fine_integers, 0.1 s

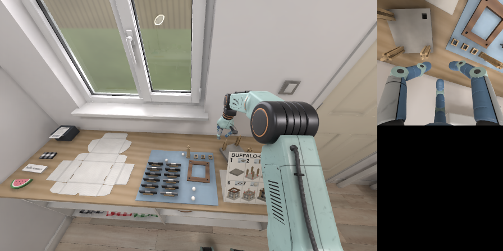R 608 38 196, 1 4 -100, 11 99 4, 42, tips 0 -29 146, 25 14 147, -25 15 147. Base. Camera 54 215 790, 73 5 -69, 6 -100 0
60829,3848,19611,1802,31315,599,4201,0,-2902,14610,2526,1450,14691,-2496,1450,14697,0,0,0

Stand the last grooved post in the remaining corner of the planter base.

60181,5982,20287,4382,31115,556,4230,0,-2883,14605,2576,1442,14679,-2479,1454,14702,-16,18,0
